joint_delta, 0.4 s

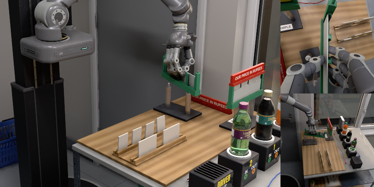R joints -85 48 -52 100 8 54 117, 510 346 245, 25 -23 -94, -24 -95 17, 8, tips 0 -16 175, 30 8 177, 0 14 178, -30 6 176. Torso joints 881. Base. Camera 1774 -1085 865, -68 64 -36, 68 73 1

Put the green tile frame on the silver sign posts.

R402495505527476453506492t500506497i500498499m500492497r500499499 B500500500
